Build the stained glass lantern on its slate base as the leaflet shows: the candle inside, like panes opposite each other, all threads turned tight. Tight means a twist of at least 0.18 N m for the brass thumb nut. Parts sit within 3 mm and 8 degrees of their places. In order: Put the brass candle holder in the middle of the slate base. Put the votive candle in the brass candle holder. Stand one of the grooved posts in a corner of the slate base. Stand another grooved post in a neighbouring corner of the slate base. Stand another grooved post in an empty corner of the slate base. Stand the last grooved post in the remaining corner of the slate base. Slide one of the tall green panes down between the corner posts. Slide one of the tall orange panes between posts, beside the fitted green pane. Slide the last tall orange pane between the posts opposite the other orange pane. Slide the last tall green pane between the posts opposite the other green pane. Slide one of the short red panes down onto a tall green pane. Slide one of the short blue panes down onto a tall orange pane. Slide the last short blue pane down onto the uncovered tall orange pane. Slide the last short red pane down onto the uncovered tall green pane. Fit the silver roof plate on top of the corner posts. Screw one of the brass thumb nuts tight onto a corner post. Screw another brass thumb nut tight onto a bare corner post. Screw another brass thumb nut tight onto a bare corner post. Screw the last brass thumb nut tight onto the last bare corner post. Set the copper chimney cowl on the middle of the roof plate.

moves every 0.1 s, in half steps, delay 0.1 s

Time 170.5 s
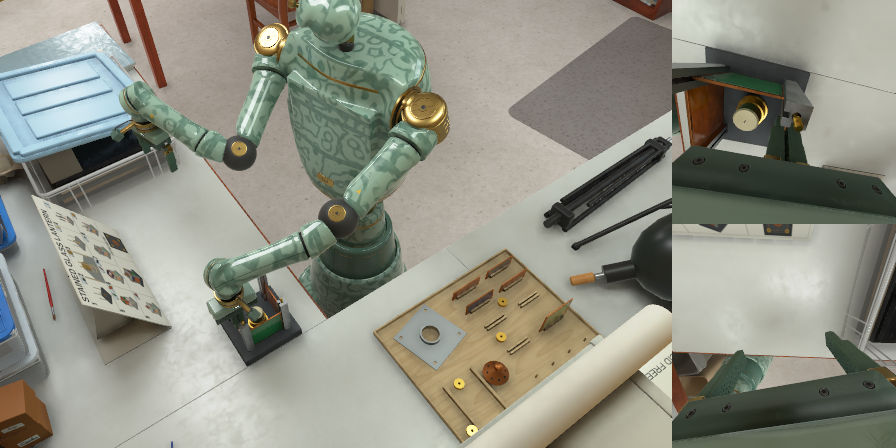C550 R364778543499600500423499564110e427751520 L427815430499600500418500443002e492744457

L501500502499500498524
hold
L501498502500500500500
L500498500
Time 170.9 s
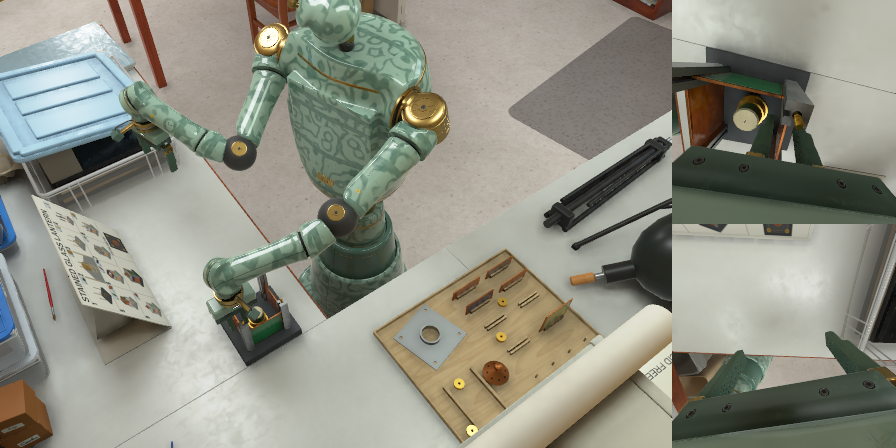C550 R364778543499600500423499564110e427751521 L427815431500600500418500443026e492744458

hold
hold
hold
L501482502
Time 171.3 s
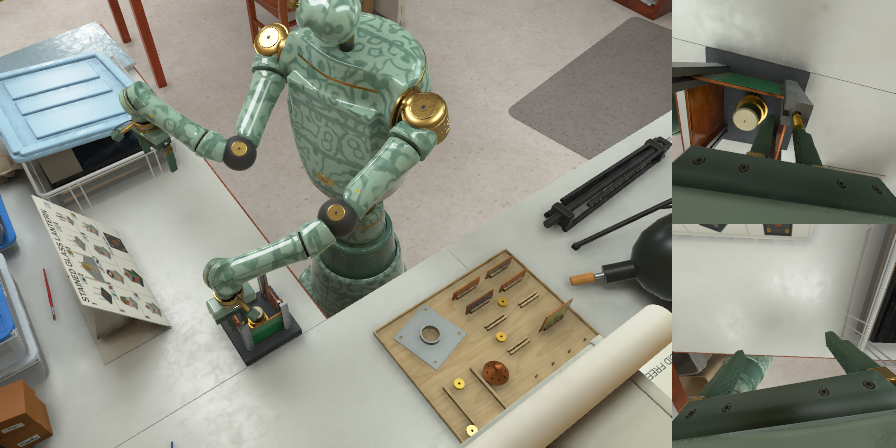C550 R364778543499600500423499564110e427751521 L427815431500600500418500443026e492744458

L501462502
L502450499
L502448499
L501446502
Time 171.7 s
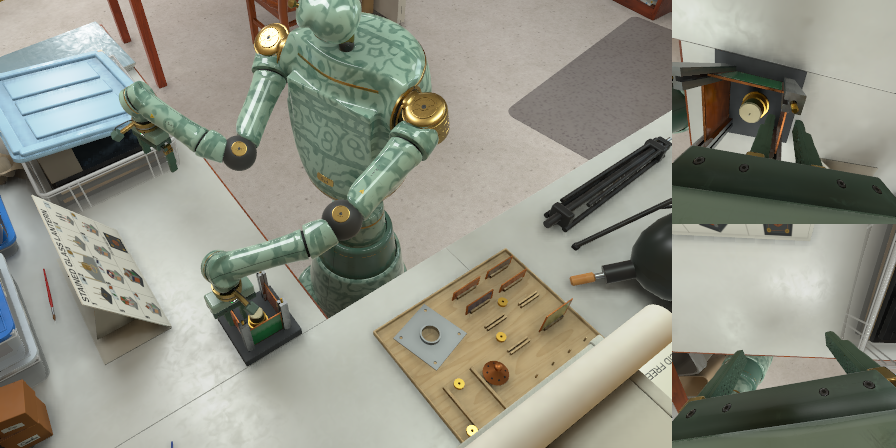C550 R364778543499600500423499564110e427751521 L427806430500600500418500443026e495740453

L504442502
L520434501502504499500
L542432501502508499500
L582456503500518500500
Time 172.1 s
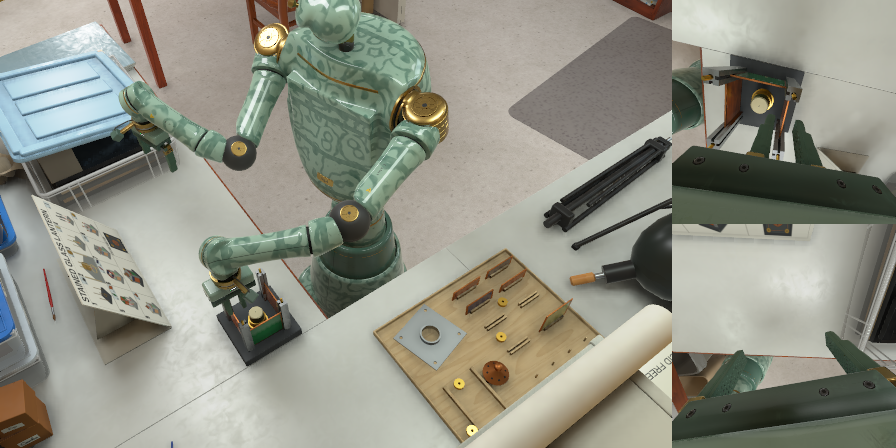C550 R364778543499600500423499564110e427751521 L431792431500600500416500446026e502734445

L617484506500526500500e628510439
L635502508502530499500
L638508509503530498500
L638510509503530498500
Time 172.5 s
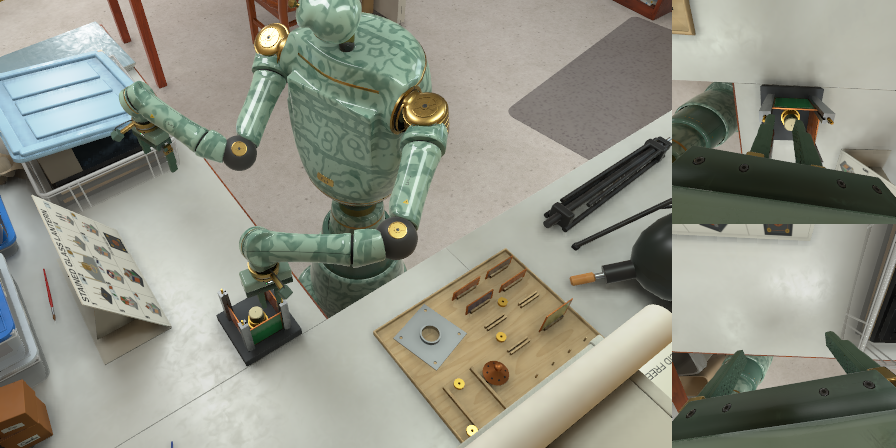C550 R364778543499600500423499564110e427751521 L458791432499600499407499464026e530736434

L637510507502530499500
L635510508502530499500
L635510508502530499500
L638510509502530496500
